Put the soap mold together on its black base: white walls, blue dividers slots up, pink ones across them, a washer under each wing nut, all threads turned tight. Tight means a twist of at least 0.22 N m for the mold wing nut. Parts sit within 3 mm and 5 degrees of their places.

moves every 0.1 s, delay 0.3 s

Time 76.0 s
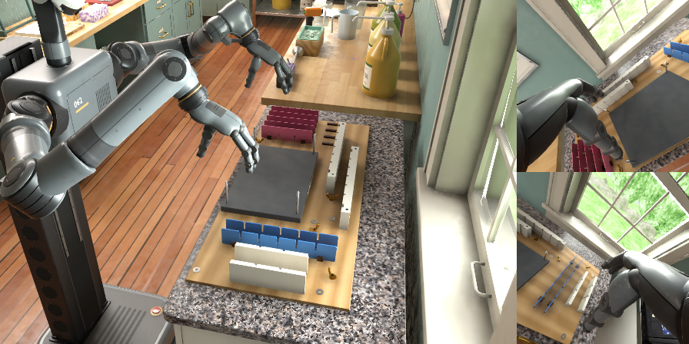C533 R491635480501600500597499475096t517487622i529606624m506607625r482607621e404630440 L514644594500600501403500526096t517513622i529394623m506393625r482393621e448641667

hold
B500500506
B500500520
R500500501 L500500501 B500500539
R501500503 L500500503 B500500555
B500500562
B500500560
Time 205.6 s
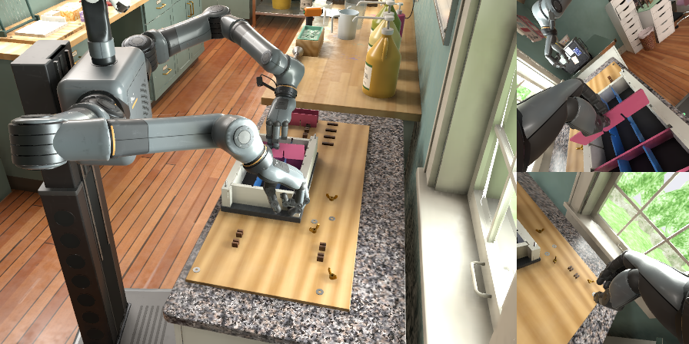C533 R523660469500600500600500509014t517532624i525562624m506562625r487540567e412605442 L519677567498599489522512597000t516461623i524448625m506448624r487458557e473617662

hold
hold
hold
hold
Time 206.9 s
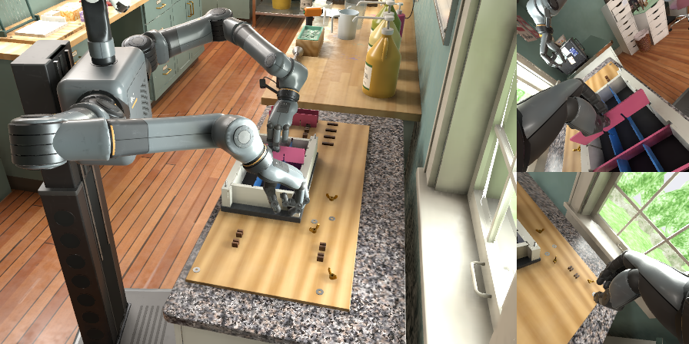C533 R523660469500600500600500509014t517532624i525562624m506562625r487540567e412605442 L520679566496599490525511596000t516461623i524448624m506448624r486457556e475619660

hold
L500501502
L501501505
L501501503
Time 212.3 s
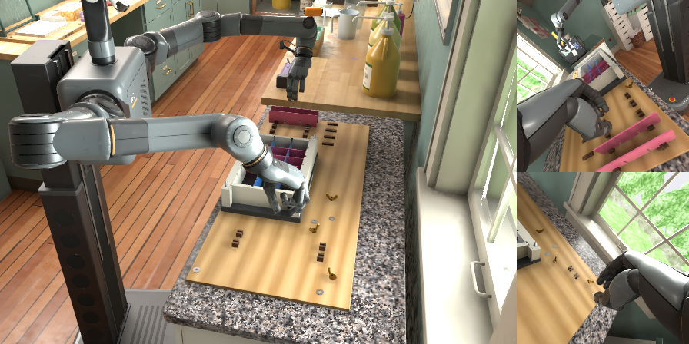C533 R523660469500600500600500509014t517532624i525562624m506562625r487540567e412605442 L538683659497599488523512597017t516470623i525436625m506437624r487460566e464625673

hold
hold
L500500500
hold
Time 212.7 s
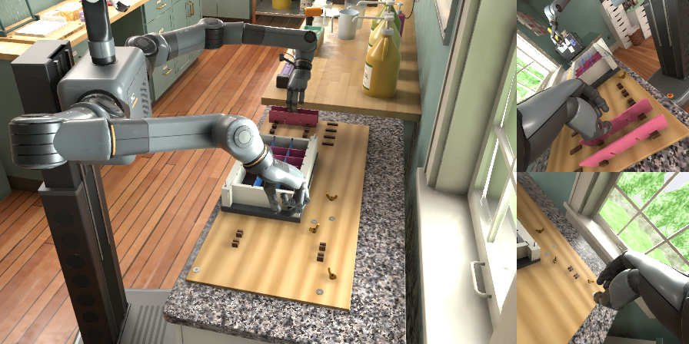C533 R523660469500600500600500509014t517532624i525562624m506562625r487540567e412605442 L539692660498599489523511597017t516470623i525436625m506437624r487460566e466630672

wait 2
L500508501
L501515502499500500500
L501516501
L501513500e503503497
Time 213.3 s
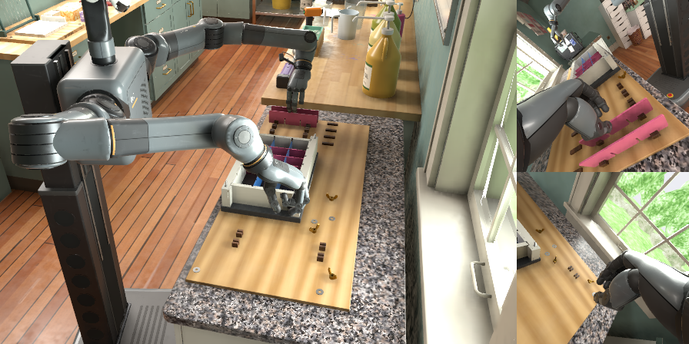C533 R523660469500600500600500509014t517532624i525562624m506562625r487540567e412605442 L539693660498599489523511597017t516470623i525436625m506437624r487460566e466630672

L500508500
hold
hold
hold
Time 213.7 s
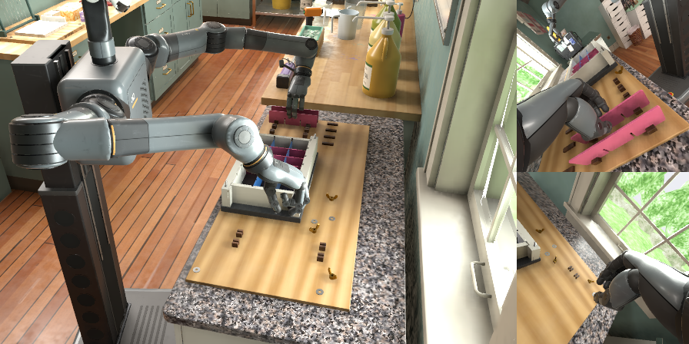C533 R523660469500600500600500509014t517532624i525562624m506562625r487540567e412605442 L539699661498599488523512597017t516470623i525436625m506437624r487460566e467633671

Lt501498500i500503500m500502500
Lt501496500i499505500m500505500
Li499506500
Lt500496500i499506500m500505500
Lt500497500i499506499m500505500
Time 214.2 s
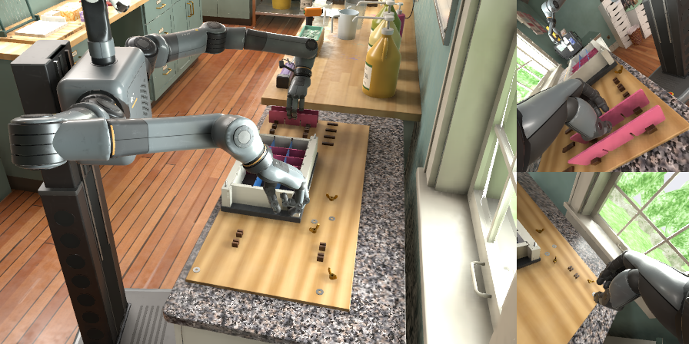C533 R523660469500600500600500509014t517532624i525562624m506562625r487540567e412605442 L539699661498599488523512597016t516470623i525437625m506437624r487460566e468633670

Lt500497500i499506499m500505500
Lt500497500i500504500m500505500
Lt500496500m500504500
Lt500494498i500502498m500502498
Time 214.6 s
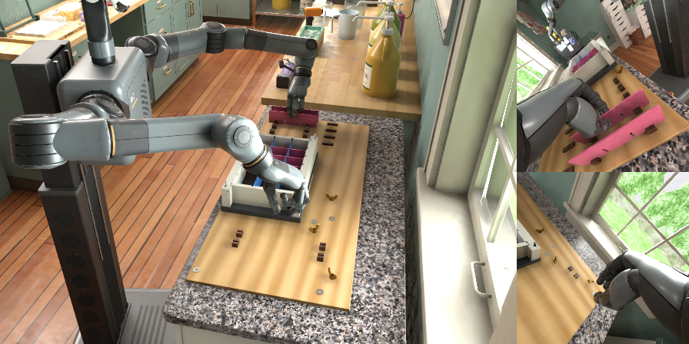C533 R523660469500600500600500509014t517532624i525562624m506562625r487540567e412605442 L539699661498599488523512597005t517465623i524444625m506443625r487460566e468633670

Lt502481493i499509496m500508495r500500498
Lt504470485i499515492m500513491r500500497
Lt505469484i499517492m500515491
L500497500t505469484i499518491m500516491r500500497
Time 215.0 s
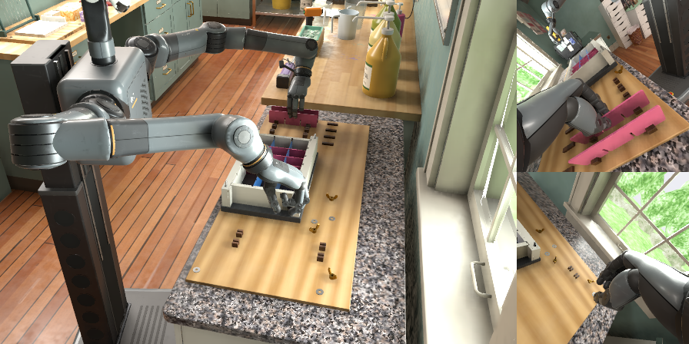C533 R523660469500600500600500509014t517532624i525562624m506562625r487540567e412605442 L539699661498599488523512597000t517464624i524447625m506447625r487460566e468633670

L500484500r500500497
L500469500
L500456501r500500497
L499450499e493478504
